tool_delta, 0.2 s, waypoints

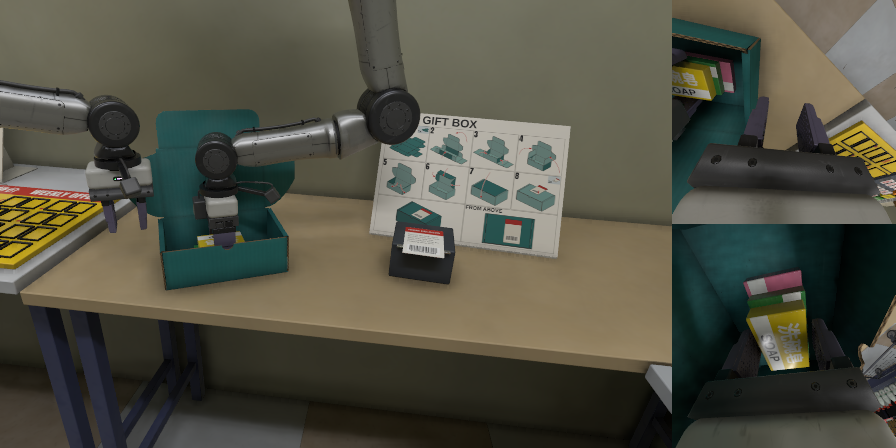R -205 406 775, 0 100 0, 37 0 -93, 65. L -346 335 698, 0 100 0, -93 0 -37, 37. Base. Camera 457, 2 42 91, 100 -5 0

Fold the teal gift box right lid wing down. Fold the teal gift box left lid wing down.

R500500483500500500500 L499508495502500512503 B500500500
